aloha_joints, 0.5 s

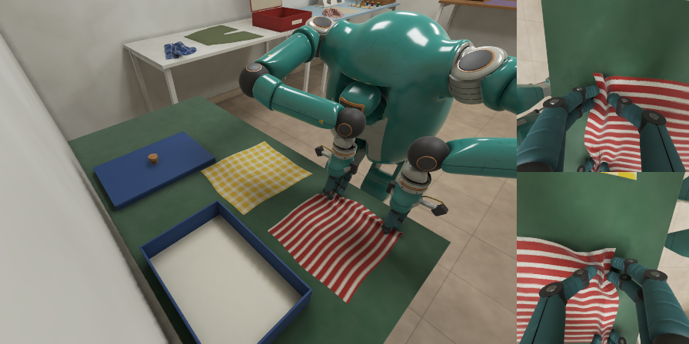R joints 100 20 -80 102 80 -84 -80, 341 92 817, -1 1 -100, -100 -7 1, 16, tips 0 -17 146, 12 19 147, -12 12 147. L joints 75 86 -71 137 -102 74 75, 335 262 817, 0 -1 -100, 100 7 0, 15, tips 0 16 146, 12 -13 147, -12 -19 147. Torso joints 431. Base. Camera 860 352 1375, -49 -57 -66, -75 67 -2
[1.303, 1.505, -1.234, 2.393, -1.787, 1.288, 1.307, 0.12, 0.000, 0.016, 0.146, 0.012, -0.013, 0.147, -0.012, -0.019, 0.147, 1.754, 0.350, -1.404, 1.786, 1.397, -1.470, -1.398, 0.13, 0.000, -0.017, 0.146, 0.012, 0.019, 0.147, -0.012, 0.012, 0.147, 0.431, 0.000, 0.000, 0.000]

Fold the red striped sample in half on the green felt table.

[1.302, 1.495, -1.234, 2.374, -1.787, 1.288, 1.296, 0.01, 0.000, 0.012, 0.146, 0.012, -0.004, 0.147, -0.012, -0.008, 0.147, 1.751, 0.351, -1.406, 1.766, 1.396, -1.465, -1.418, 0.00, 0.000, -0.006, 0.146, 0.012, 0.011, 0.147, -0.012, 0.002, 0.146, 0.430, 0.000, 0.000, 0.000]
